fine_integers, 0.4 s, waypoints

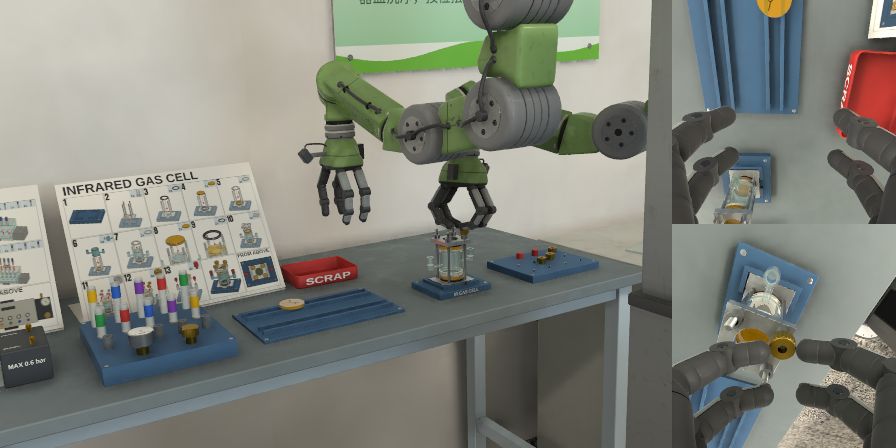R 456 24 130, -5 13 -99, -92 -40 -1, 17, tips 18 -16 131, 18 16 130, -18 16 131, -18 -16 130. L 562 232 179, 0 0 -100, 100 -1 0, 74, tips 19 45 146, 18 -45 147, -18 -45 146, -18 45 146. Base. Camera -702 881 467, 87 -44 -21, -46 -89 -5
45620,2409,12960,-25543,16806,1680,1667,1806,-1636,13110,1842,1632,13049,-1842,1618,13056,-1842,-1590,13030,56158,23214,17945,22257,22131,55,7378,1893,4497,14632,1842,-4481,14651,-1842,-4494,14646,-1842,4510,14610,0,0,0

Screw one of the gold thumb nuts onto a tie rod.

44534,1168,12960,-30948,3570,2103,1751,1807,-1628,13110,1842,1620,13056,-1842,1559,13046,-1842,-1527,13005,56164,23208,17936,22306,22181,-45,7401,1891,4514,14631,1842,-4516,14651,-1842,-4530,14646,-1842,4565,14610,48,9,-4
